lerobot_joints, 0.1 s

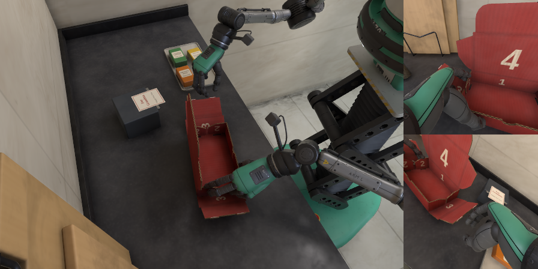R joints 25 30 -24 108 42 -72 11, 503 -117 72, -8 19 -98, 91 41 1, 21, tips 15 29 124, 23 65 125, 6 65 126, -10 40 66, -22 39 60. L joints 10 48 -31 118 1 -51 99, 510 184 46, 39 -45 -80, -83 -54 -10, 96, tips 15 9 122, 24 -106 124, 6 -106 126, -10 -40 66, -22 -39 60. Torso joints 248. Base. Camera 632 571 743, -9 -61 -79, -99 15 0
{"right_j1.pos": 24.9, "right_j2.pos": 30.2, "right_j3.pos": -23.6, "right_j4.pos": 108.0, "right_j5.pos": 42.1, "right_j6.pos": -71.5, "right_j7.pos": 11.1, "right_grip.pos": 22, "right_thumb_x.pos": 15.0, "right_thumb_y.pos": 28.7, "right_thumb_z.pos": 124.0, "right_index_x.pos": 23.3, "right_index_y.pos": 64.8, "right_index_z.pos": 125.3, "right_middle_x.pos": 6.2, "right_middle_y.pos": 65.3, "right_middle_z.pos": 125.7, "right_ring_x.pos": -9.6, "right_ring_y.pos": 39.9, "right_ring_z.pos": 65.8, "right_little_x.pos": -21.5, "right_little_y.pos": 39.1, "right_little_z.pos": 59.8, "left_j1.pos": 10.2, "left_j2.pos": 47.7, "left_j3.pos": -31.4, "left_j4.pos": 117.7, "left_j5.pos": 0.6, "left_j6.pos": -51.2, "left_j7.pos": 99.5, "left_grip.pos": 100, "left_thumb_x.pos": 15.4, "left_thumb_y.pos": 9.4, "left_thumb_z.pos": 122.2, "left_index_x.pos": 23.9, "left_index_y.pos": -106.4, "left_index_z.pos": 123.8, "left_middle_x.pos": 6.4, "left_middle_y.pos": -106.1, "left_middle_z.pos": 125.8, "left_ring_x.pos": -10.1, "left_ring_y.pos": -40.3, "left_ring_z.pos": 65.8, "left_little_x.pos": -21.7, "left_little_y.pos": -38.8, "left_little_z.pos": 59.7, "t1.pos": 248.1, "forward.pos": 0.0, "left.pos": 0.0, "turn_left.pos": 0.0}

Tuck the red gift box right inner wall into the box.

{"right_j1.pos": 25.3, "right_j2.pos": 29.1, "right_j3.pos": -24.8, "right_j4.pos": 106.1, "right_j5.pos": 41.4, "right_j6.pos": -70.2, "right_j7.pos": 10.2, "right_grip.pos": 22, "right_thumb_x.pos": 14.7, "right_thumb_y.pos": 28.2, "right_thumb_z.pos": 124.0, "right_index_x.pos": 23.3, "right_index_y.pos": 64.2, "right_index_z.pos": 124.9, "right_middle_x.pos": 6.0, "right_middle_y.pos": 65.8, "right_middle_z.pos": 124.9, "right_ring_x.pos": -9.7, "right_ring_y.pos": 40.2, "right_ring_z.pos": 65.7, "right_little_x.pos": -21.4, "right_little_y.pos": 39.1, "right_little_z.pos": 59.8, "left_j1.pos": 11.0, "left_j2.pos": 47.5, "left_j3.pos": -32.2, "left_j4.pos": 116.3, "left_j5.pos": 3.6, "left_j6.pos": -51.8, "left_j7.pos": 98.6, "left_grip.pos": 89, "left_thumb_x.pos": 15.6, "left_thumb_y.pos": 7.9, "left_thumb_z.pos": 122.4, "left_index_x.pos": 17.2, "left_index_y.pos": -90.8, "left_index_z.pos": 127.4, "left_middle_x.pos": 6.4, "left_middle_y.pos": -106.2, "left_middle_z.pos": 125.7, "left_ring_x.pos": -9.7, "left_ring_y.pos": -40.2, "left_ring_z.pos": 65.5, "left_little_x.pos": -21.3, "left_little_y.pos": -39.0, "left_little_z.pos": 59.5, "t1.pos": 247.5, "forward.pos": -0.1, "left.pos": -0.1, "turn_left.pos": 0.0}
